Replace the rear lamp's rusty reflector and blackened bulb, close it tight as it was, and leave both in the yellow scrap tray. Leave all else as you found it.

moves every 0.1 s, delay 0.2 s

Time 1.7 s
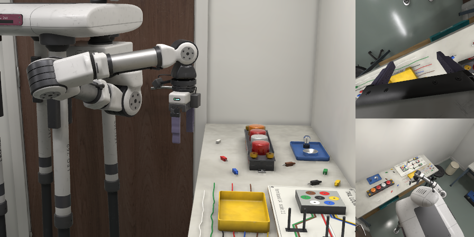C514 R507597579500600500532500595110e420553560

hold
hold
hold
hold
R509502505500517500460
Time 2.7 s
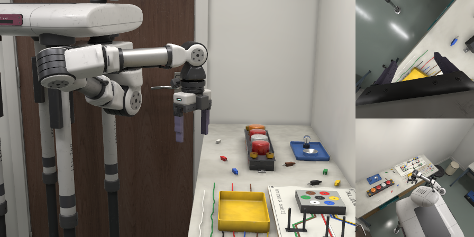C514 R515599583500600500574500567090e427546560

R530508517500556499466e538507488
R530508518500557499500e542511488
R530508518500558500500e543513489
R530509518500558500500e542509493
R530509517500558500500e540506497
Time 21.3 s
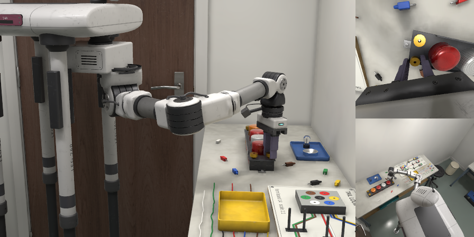C514 R576624619500600500469500595030e509578562

R500500500499562499500
R500500500499563499500
R500500500500563499500e501498501
R500500500500563499500
R500500500500563499500
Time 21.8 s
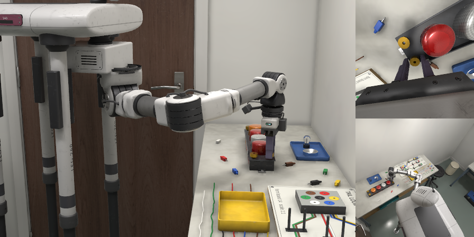C514 R576624619500600499544500590030e509576562

R500500500500563499500
R500500500500563499500
R500500500500563500500
R500500500500563500500
R500500500500563499500
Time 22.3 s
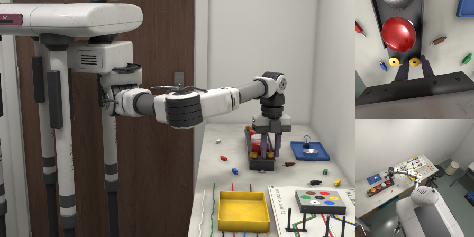C514 R576624619500600500600500500030e508573561

R500500499499563499500
R500499500499563499500
R500500500500563499500
R500500500500563499500e498494500
R500500499500564499500
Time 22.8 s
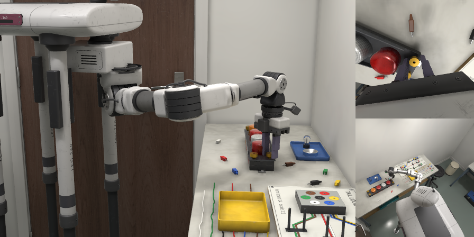C514 R576624619500600500544500410030e508569562

R500500500500563499500
R500500500500563500500
R500500500500563500500
R500500500500563499500
R500499500499563499500
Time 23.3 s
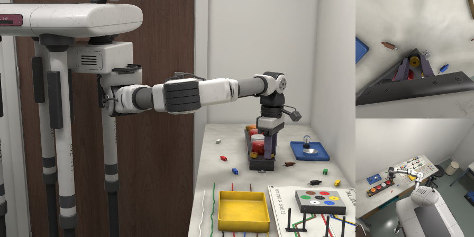C514 R576624619500600500439500421030e507564562

R500499500499563500500e500489503
R501500500500559500470
R501500500500538499500
R500500499500511499500
R499500500500478500500
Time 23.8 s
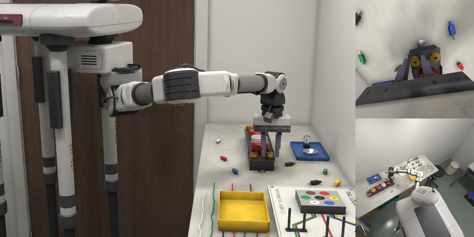C514 R576624619500600500400500509030e507558564

R500500500500452501500
R500500500500439501500
R500500500500437501500
R501500500500437501500e502515497
R500500500501437501500
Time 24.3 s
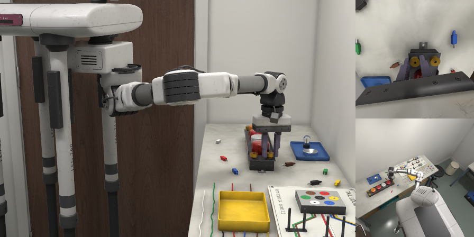C514 R576624619500600500403500477024e507560563

R500500500501437501500
R500500500500437501500
R500500500500437501500
R499500500500437501500
R499500499500437501500e501510499
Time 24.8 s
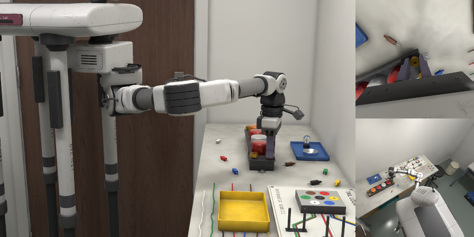C514 R576624619501600500478500402024e508566562

R499500499500437501500
R499500499500437502500
R500500499500437502500
R500500499500437501500
R500500498500437501500e502511500
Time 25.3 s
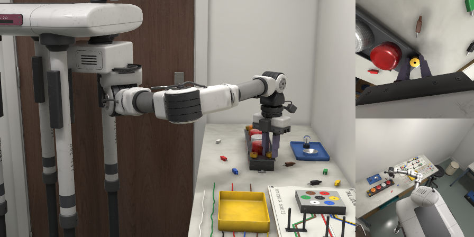C514 R576624619501600500578500437024e508571562

R500500498500437501500
R501500498500437501500
R501500498500437501500
R501500498499437501500
R501500498499437501500
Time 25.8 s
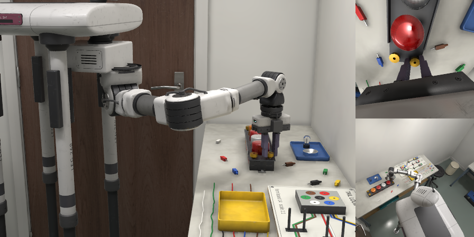C514 R576624619501600501590499543024e508575561

R502500499499437501500
R502500499499437501500e502506501
R502500499500441501510
R502500499500462500506
R502500500499484500500
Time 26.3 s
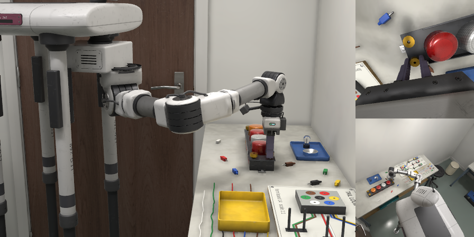C514 R576624619500600500501500600024e509577561

hold
hold
hold
hold
hold
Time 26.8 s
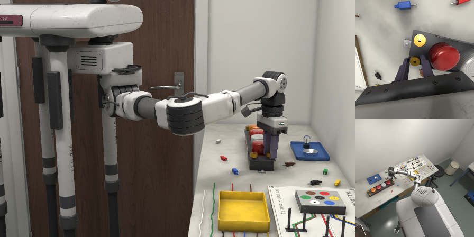C514 R576624619500600500467500594030e509578562

R500501500500525500500
R500501500500550499500
R500500500500562499500
R500499500500562499500
R500500500500563500500
R500500500500563500500e500498500
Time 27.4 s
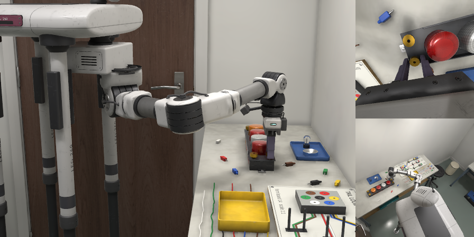C514 R576624619500600500522500598030e509577562

R500500500500563499500
R500500500499563499500
R500501500499563499500
R500500500500563499500
R500500500500563499500
